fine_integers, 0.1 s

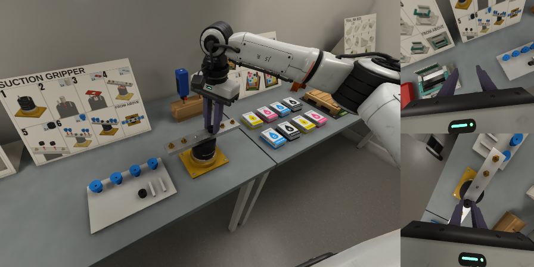R 534 -207 148, 1 -1 -100, 85 53 0, 23. L 456 407 212, 54 -5 -84, -10 -100 0, 55. Base. Camera 147 -28 522, 68 -24 -69, -34 -94 0
53440,-20669,14847,15228,27386,-40,2285,45584,40659,21172,29831,-1461,8862,5480,0,0,0

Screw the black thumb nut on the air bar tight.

53531,-20468,14752,21216,23091,65,1499,45598,40675,21158,29830,-1460,8858,5480,6,16,2
